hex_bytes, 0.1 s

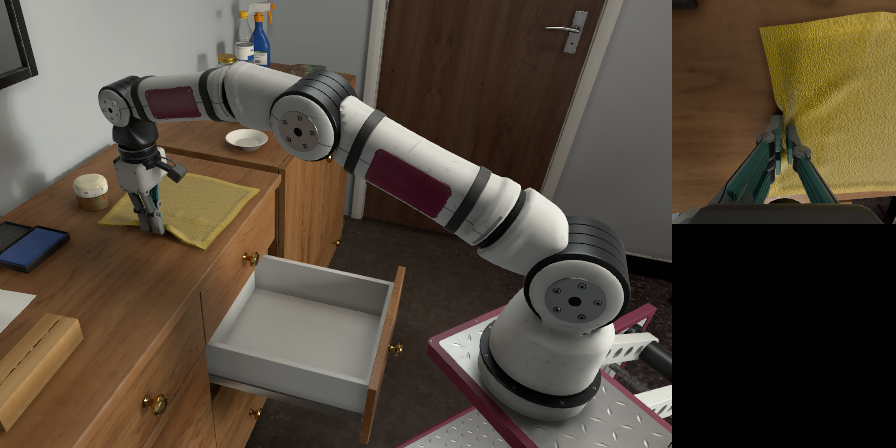R -313 564 810, 3 100 5, 28 -6 96, 4. Camera 1406, 4 56 83, 100 -7 0

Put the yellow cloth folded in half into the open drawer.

80187E76A800835803FFF
